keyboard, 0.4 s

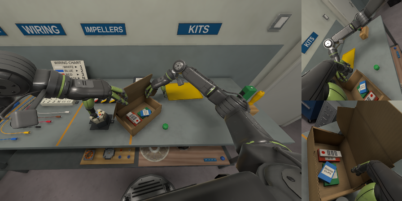R 35 443 466, -9 100 0, -99 -9 -7, 96, tips 15 -12 123, 23 104 125, 6 106 125, -10 40 66, -22 39 59. L -143 276 228, 11 98 16, -88 17 -45, 96, tips 15 10 123, 24 -102 125, 7 -104 125, -10 -41 66, -22 -39 60. Base. Head -12 46. Camera 567, 0 72 69, 100 0 0

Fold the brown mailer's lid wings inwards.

R> d18 r8 w13 i4 q12 l3 middle 1 0 0
